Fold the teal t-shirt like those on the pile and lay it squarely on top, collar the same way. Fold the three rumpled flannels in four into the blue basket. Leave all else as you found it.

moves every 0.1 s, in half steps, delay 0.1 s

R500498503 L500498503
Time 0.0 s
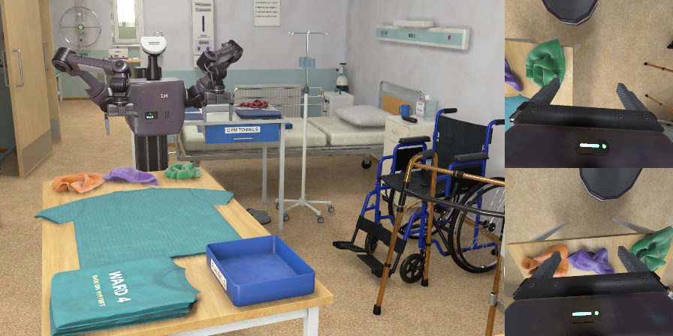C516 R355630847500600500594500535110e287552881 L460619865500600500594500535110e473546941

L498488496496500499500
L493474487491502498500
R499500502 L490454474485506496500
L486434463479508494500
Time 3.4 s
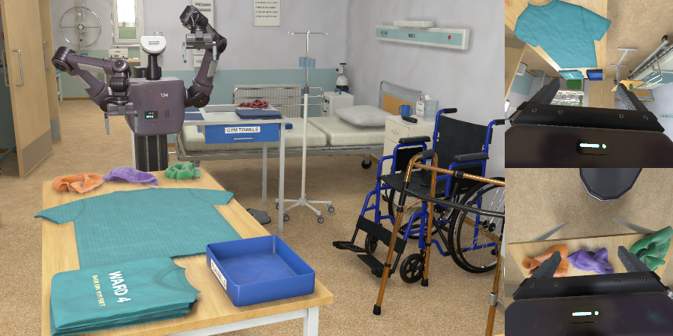C516 R355628847500600500594500535110e287551881 L445548825508572431599500511110e453535938

R500450503e504456498 L501450506e497458495
R500444503e504454501 L501444506e491458493
R500452503e504456498 L500452503e495460493
R500458503e504458498 L500460503e501460496
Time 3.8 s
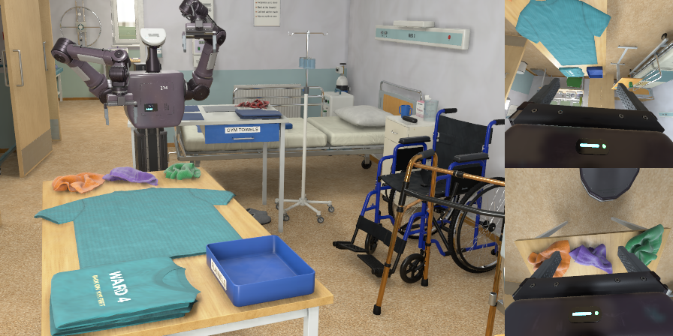C516 R355617847500600500594500535110e287542881 L444536825508572431599500511110e452526938

R500458503e504458498 L502458501e500460497
R500458503e504458498 L500456503e500460497
R500460503e504460495 L499458504e502460497
R500468503e502462494 L501468506e510462497
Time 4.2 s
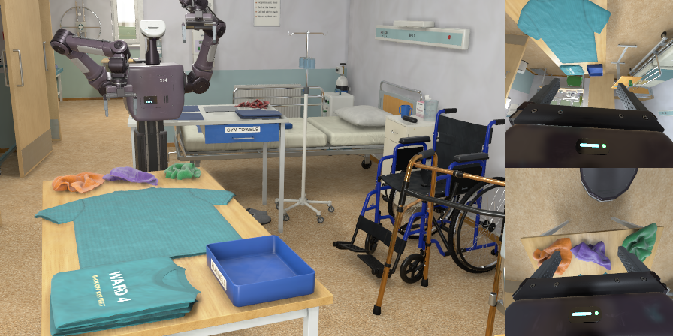C516 R355608847500600500594500535110e287532881 L444527825508572431599500511110e452517938

R500482503e502474494 L502484504e511476499
R500494503
hold
hold
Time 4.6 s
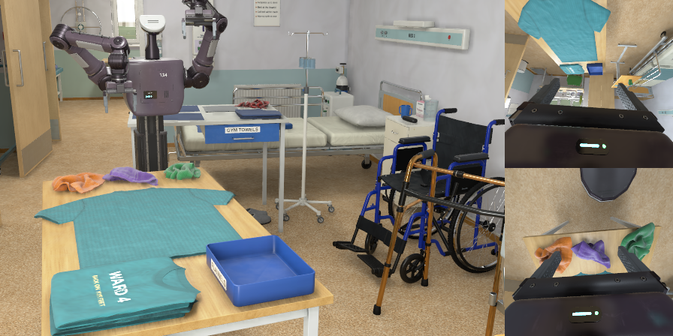C516 R355605847500600500594500535110e287527881 L445525825508572431599500511110e454511938

hold
L499496504
B500498500
B500492500
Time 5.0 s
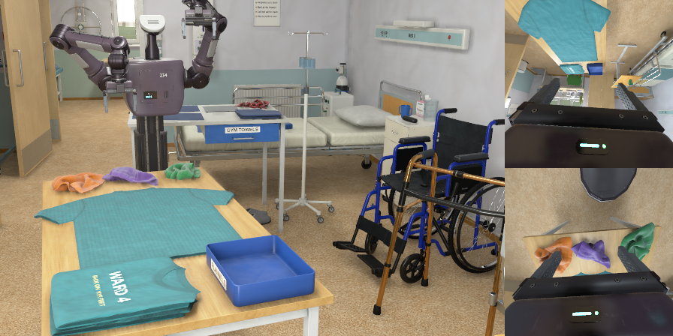C516 R355605847500600500594500535110e287527881 L444524825508572431599500511110e454511938

B500483500
B500474500
B500466499
B500459499
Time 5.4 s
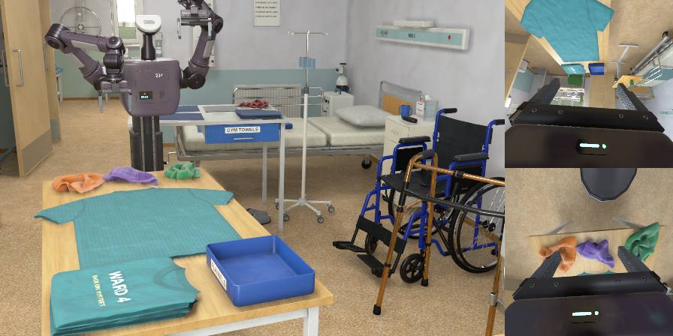C516 R348605845499600500594501535110e281527878 L438524822507572431599501511110e447511936

B499453499
B499449500
B500445500
B500442500
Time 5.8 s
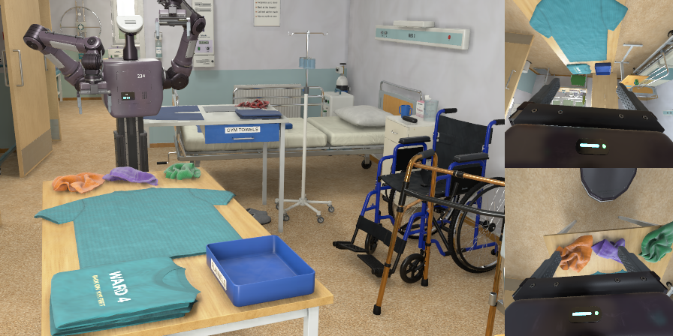C516 R327605837500600500594500534110e262527872 L416524815507572431599500511110e428511929

B500440499
B499440499
B499441499
B500443499
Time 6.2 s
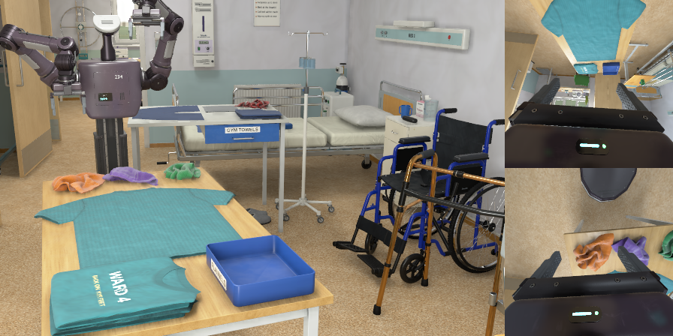C516 R301605828500600500594500534110e237527863 L391524805507572431599500511110e403511919

B500446499
B500450500
B500456500
B500462500
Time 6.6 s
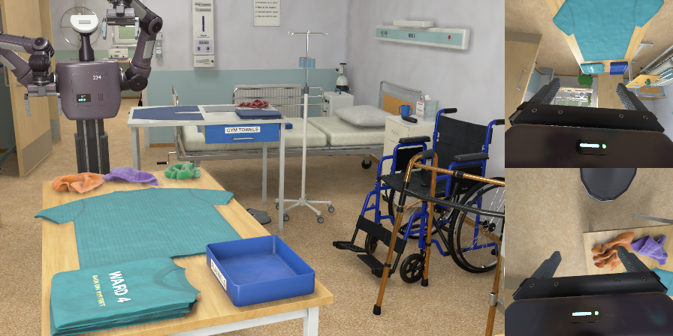C516 R279605820500600500594500534110e214527855 L368524797507572431599500511110e381511911

B500469499
B500477500
B499485500
B499493500
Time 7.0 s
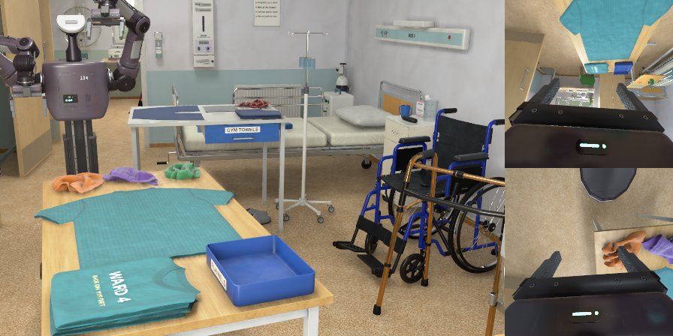C516 R267605816500600500594500534110e201526850 L356524793507572431599500510110e367511906

B500497502
B500496506
B500491510
B500485515
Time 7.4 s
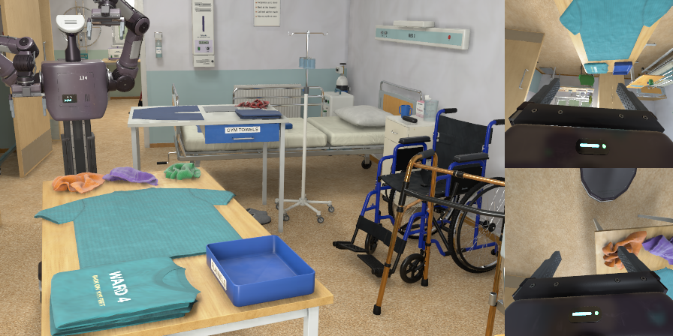C516 R267605816500600500594500535110e199526849 L357524794508572431599500512110e365511906

B501481520
B501477524
B501473528
B501469533
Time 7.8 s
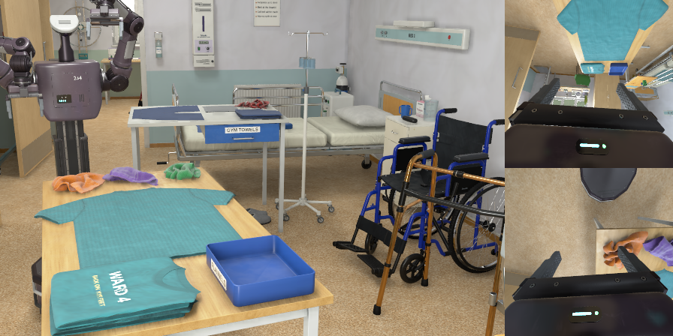C516 R265605811500600500591500541110e196527841 L356524795512572432598500518110e359511908

B501466537
B501462541
B501459544
B502456548
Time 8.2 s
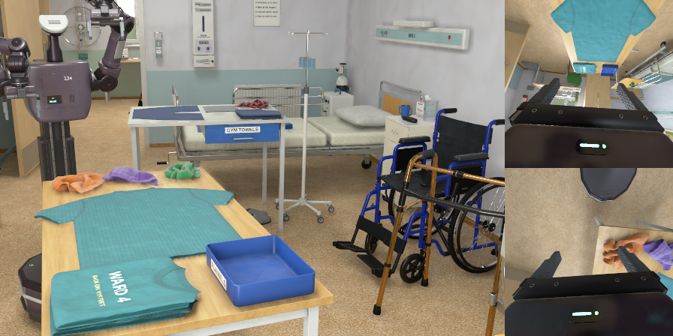C516 R265605804500600500586500552110e192527826 L357524799520572434596500530110e346511911

B503453551
B503449555
B503447557
B503444560
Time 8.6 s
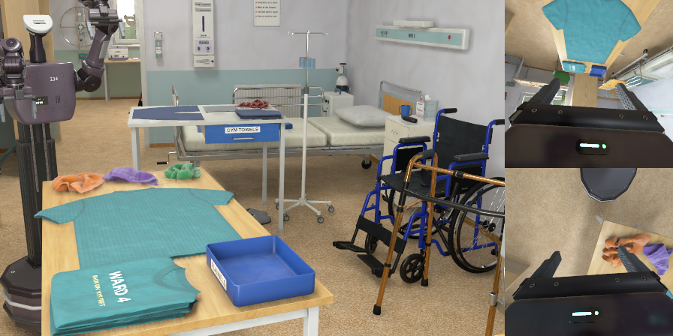C516 R265605793500600500576500565110e190527805 L357524803531572438590500545110e329511912

B503442562
B503441564
B504439565
B504438567
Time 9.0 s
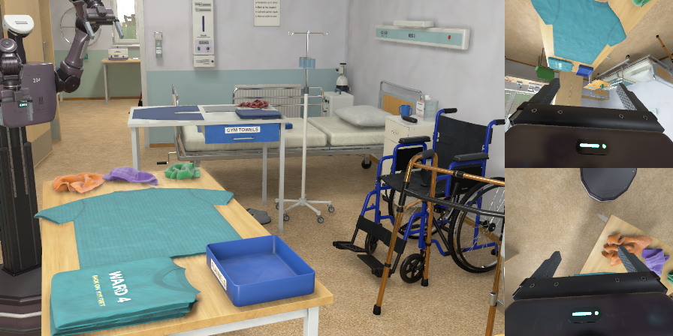C516 R267605781500600500562500578110e192527778 L355524809542572445579500561110e307511910

B504437569
B504436569
B504435569
B504435570
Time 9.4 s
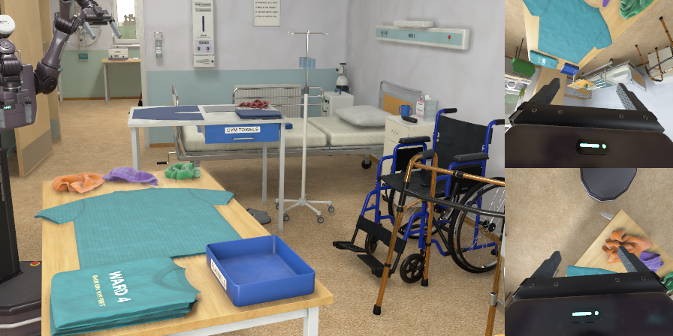C516 R273605769500600500544500590110e199527750 L353524814553572455565500576110e285511904

B504436570
B504436569
B504437568
B504438567
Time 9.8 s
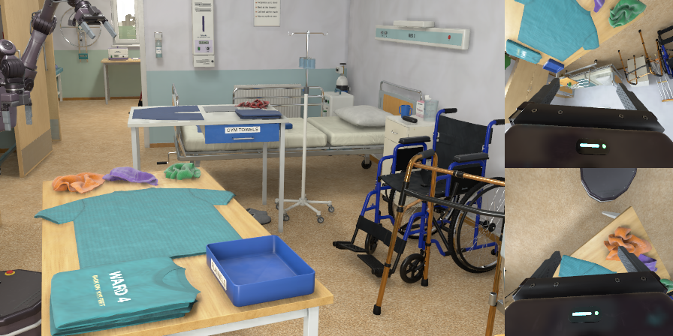C516 R280605758500600500524500597110e213527724 L349524819561572468547500588110e264511892

B504439566
B504440564
B504442562
B503445560
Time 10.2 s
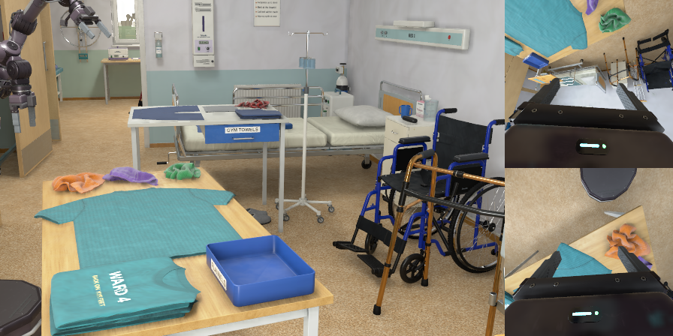C516 R290605749500600500504500600110e231527702 L345524823566572481528500596110e246511877

B503447558
B502450555
B502452552
B502455548
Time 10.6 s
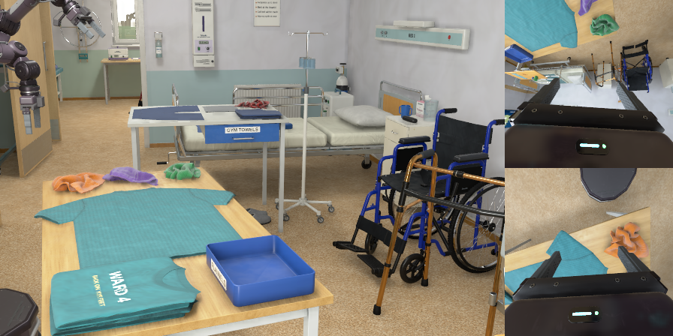C516 R300605743500600500486500599110e250527687 L341524826569572493511500599110e234511861

B502459544
B501462541
B501466537
B501470533
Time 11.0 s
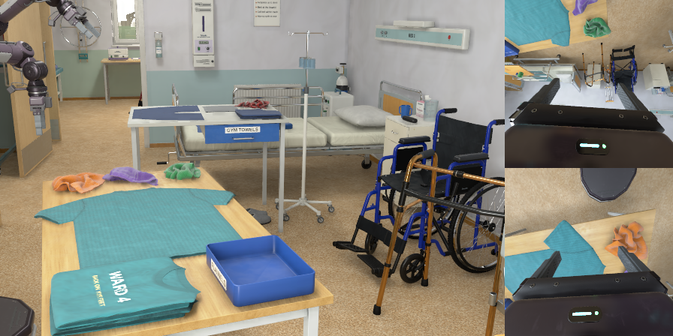C516 R308605740500600500473500596110e267527677 L338524828569572502497500600110e226511848

B501474528
B501477524
B500481520
B500486516
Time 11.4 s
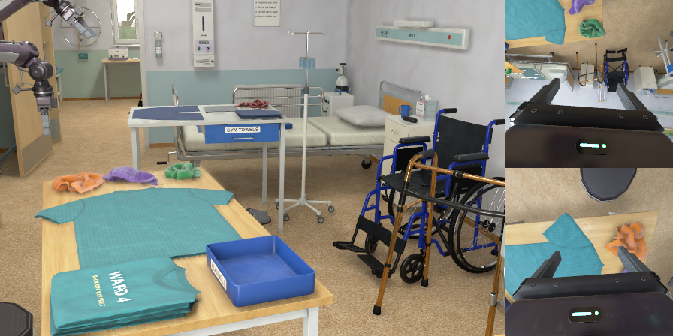C516 R313605739500600500465500594110e279527672 L335524829569572508489500599110e223511838

B500490511
B500494506
hold
B501496500
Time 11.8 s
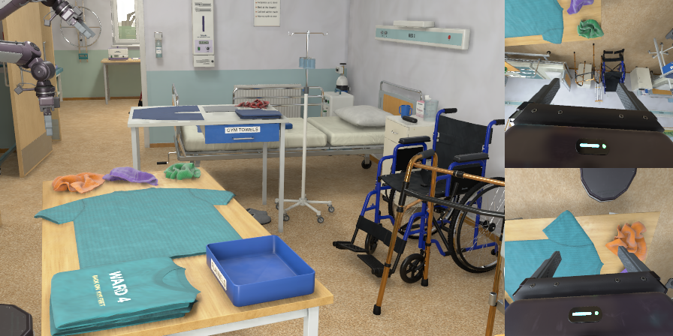C516 R315605738500600500463500593110e283527670 L334524829568572510486500599110e221511834

B503489500
B504481500
B506475500
B507469501
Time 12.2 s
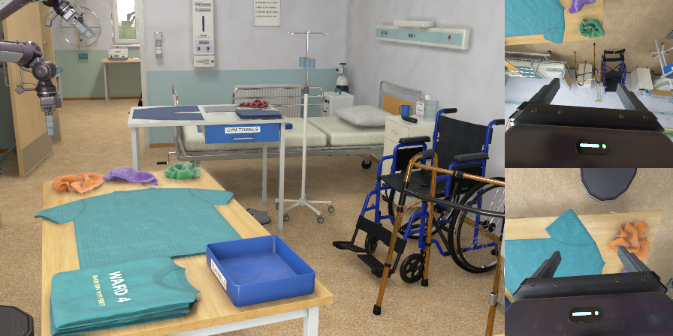C516 R317605735500600499463501593110e286527666 L337524825569572509486501599110e224511831

B508463501
B509458501
B511454501
B512450501
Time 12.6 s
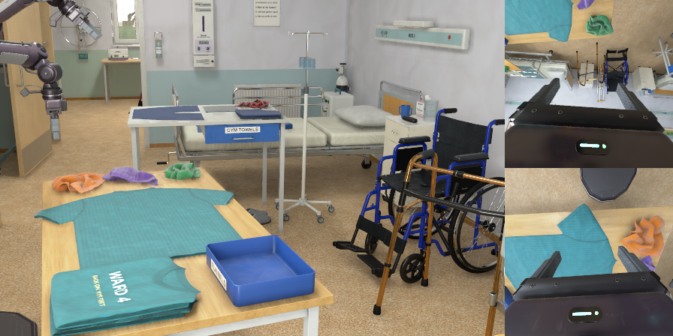C516 R328605720500600500462500593110e295527653 L347524810569572510486500599110e233511817

B512446501
B513443501
B514440501
B514439501
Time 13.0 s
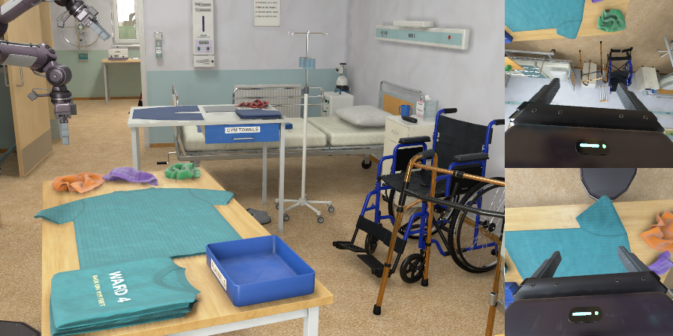C516 R342605700500600500462500592110e309527634 L362524790568572510485500599110e246511798

B514438501
B514438501
B514438501
B514439501
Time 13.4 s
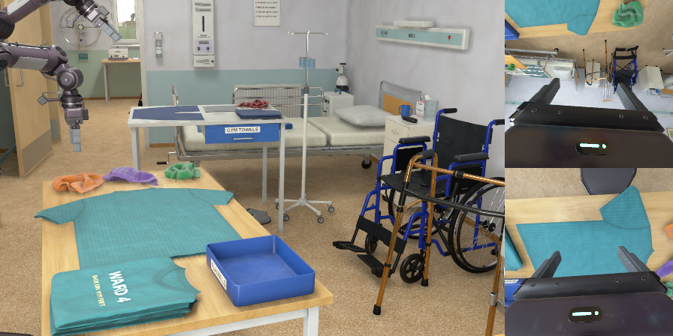C516 R359605677500600500462500592110e326527611 L378524767568572510485500599110e262511775

B514441502
B513444502
B512447501
B511451500
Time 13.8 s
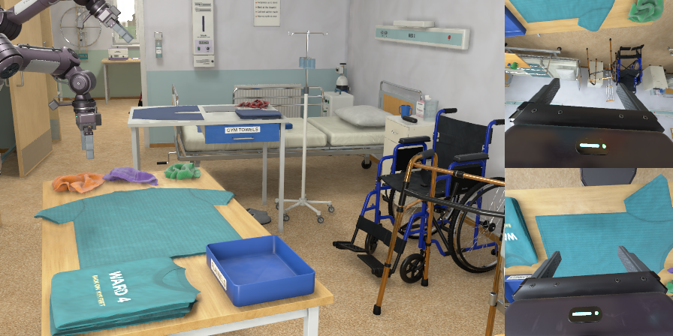C516 R375605655500600500461500592110e342527589 L393524746568572511485500599110e278511753

B510455501
B509460501
B508465501
B507471500
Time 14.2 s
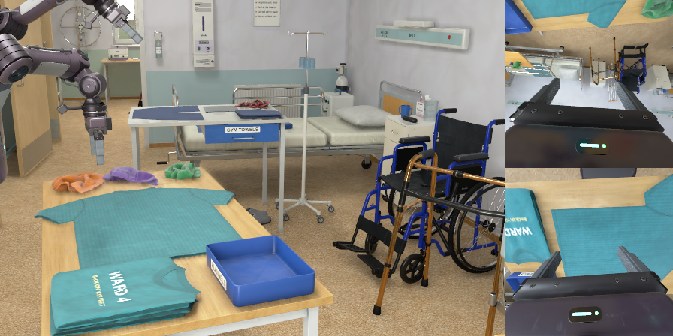C516 R386605640500600500461500592110e354527573 L404524730568572511484500599110e289511736

B506477500
B504484500
B502490501
hold
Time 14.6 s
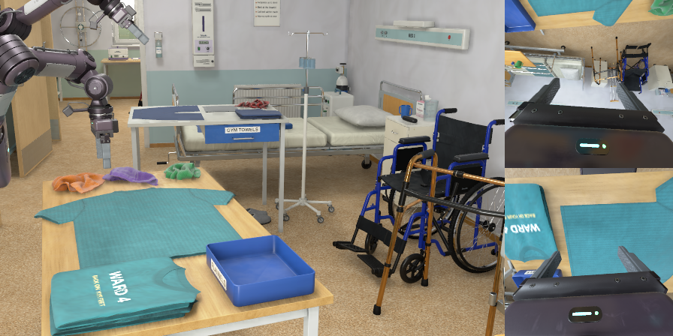C516 R392605632500600500461500592110e361527564 L410524723568572511484500599110e296511727

hold
hold
hold
hold
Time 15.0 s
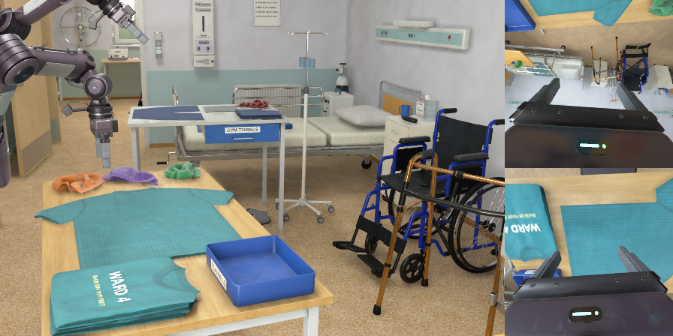C516 R391605633500600500461500592110e361527563 L409524723568572511484500599110e296511727

hold
hold
hold
hold
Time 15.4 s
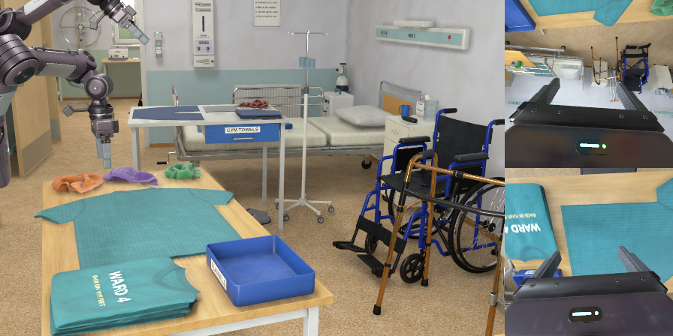C516 R392605632500600500461500592110e361527563 L410524723568572511484500599110e297511726

B499499499
B491494495
B479485490
B470478485
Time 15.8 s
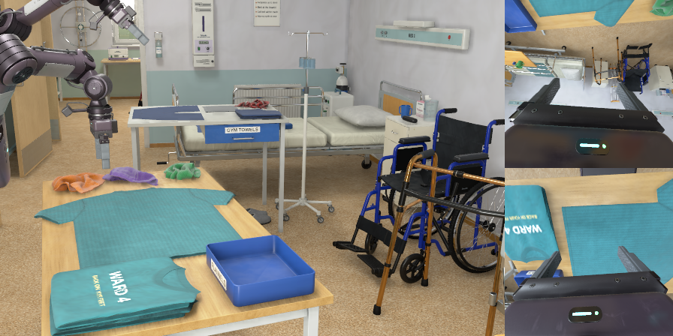C516 R391605630499600499462501592110e360527561 L410525721568573510485501599110e296511725

B469477484
L492494484 B477483488
B489492495
hold
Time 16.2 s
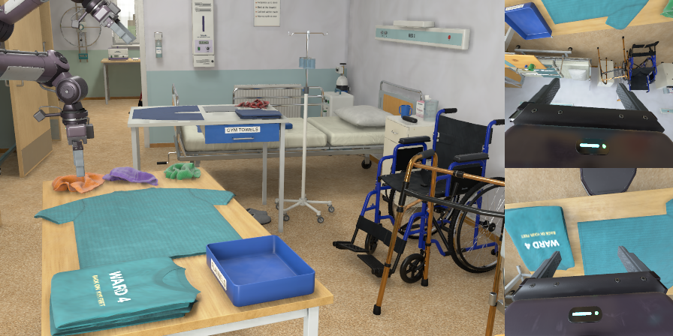C516 R380604609501600501466499594110e348527544 L402522697569572508489499599110e291511711

hold
hold
hold
hold
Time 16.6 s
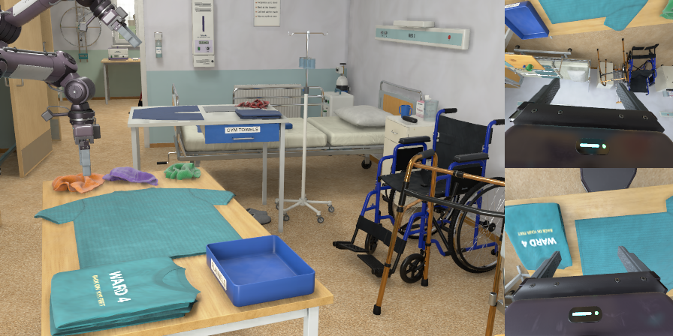C516 R383605615499600499465501594110e349526546 L406526705568573507489501599110e292511711

hold
hold
hold
hold
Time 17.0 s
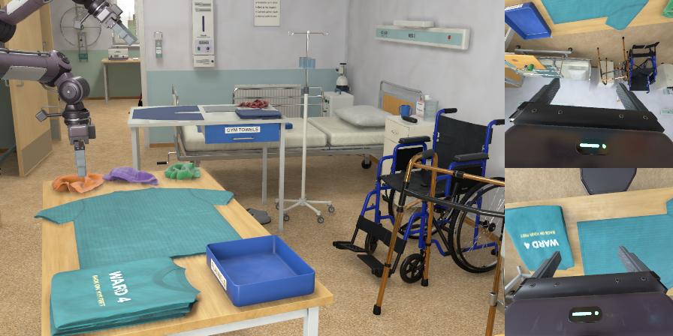C516 R382605611500600500466500594110e348527544 L404524701569572508489500599110e292511711

R498502503500496500460 L485514509500502503460
R494506498500490500460 L467528507501506506460
R494512498500486500460 L453546511501510508460
R497518500500482500500 L445564518503514512500
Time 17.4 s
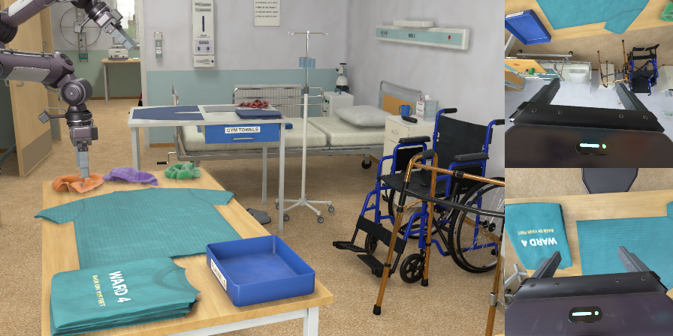C516 R382606612500600500461500592105e349527545 L401529703567574506492499600106e290512714

R500520503500480500460 L443572524502514514460
R503520502501480498460 L445574525502514514460e466522550
R502520501501480498466 L446572521503514515466
R498522499498478499500e522516502 L442570518503516515500
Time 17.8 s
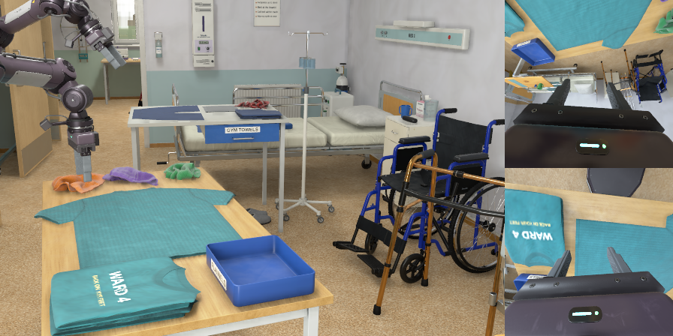C516 R383611612500600500447500585062e350528544 L389545708559581501503497600070e281517727

R498522496498478499500e523518503 L442570518503516515500
R501522498500478500500 L444572520503514515500
R500522500500478500500 L444572520503514515500
R500522500500478500500 L445572518503516515500
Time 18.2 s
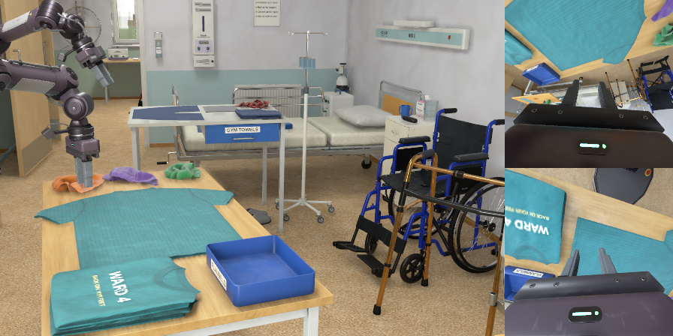C516 R383616612500600500434500575036e354531544 L377561712550587497515495599037e275522736

R500522497500478500500 L444572517502516517500e479526527
R500522497500476500500 L444572517502516517500e480524522
R500524497500476500500 L445572512502516517500
R500526497501476498500 L446574511504518518500e498536529
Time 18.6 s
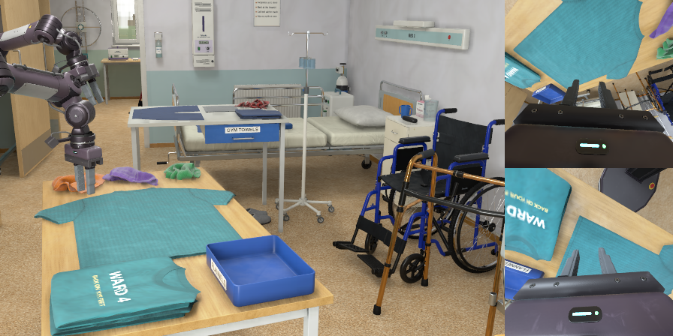C516 R384621612500600500421500562036e355533545 L365578716538592493528496596037e269529743

R500526497501474498500e518522499 L446574511504518518500e502536527
R500526497500474500500e520522500 L446574511504518518500
R500528497500474500500 L447576509505518519500
R500530497500472500500 L448576505505520519500
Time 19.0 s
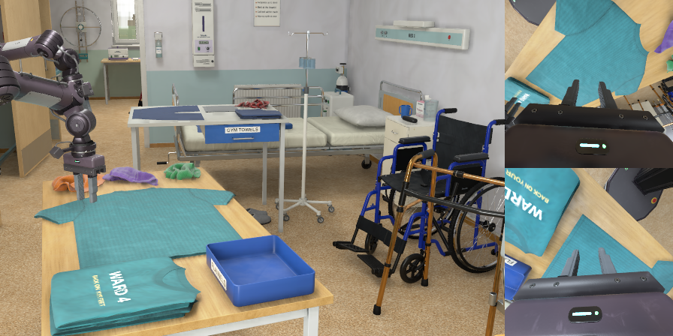C516 R384628612500600500411500545036e358536544 L354595719524597491541498591037e267537749

R499530494500472500500e516520502 L450576502505522514500
R499530494501474498500e518528496 L452576500505522509500
R499532494501474498500e516524500 L453576499505524507500
R501534493500474500500 L456576498503526505500
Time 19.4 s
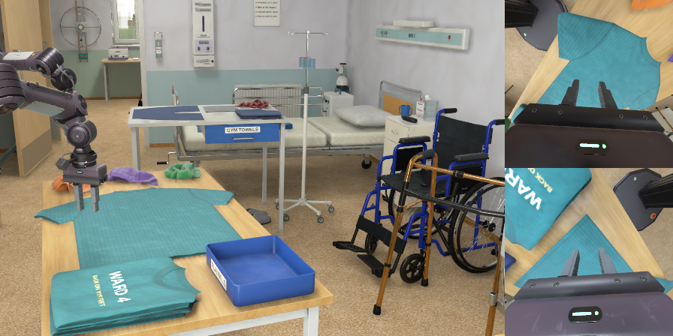C516 R384635611500600500403500525036e361540544 L343612720513599492556499583037e265543753

R502534491500474500500e514522501 L456578498505526504500e494548521
R502534491500474500500e515530497 L454578500506526505500
R500536490500474500500e514528495 L456578498506528505500
R501538488501472498500e512528497 L457576497506528505500
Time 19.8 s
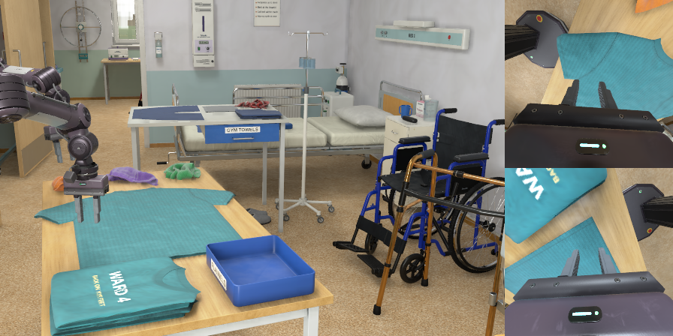C516 R385643609500600500400500505036e364545543 L334630720508599493572499569037e263553757

R501540488501470498500e515534494 L457576497506530505500e500540513
R500540487500470500500e513540493 L457578497506530505500e503544512
R501542486500470500500e511538493 L460578496506530505500e507538508
R502542484500470500500e508530493 L464574494506530505500e512532507
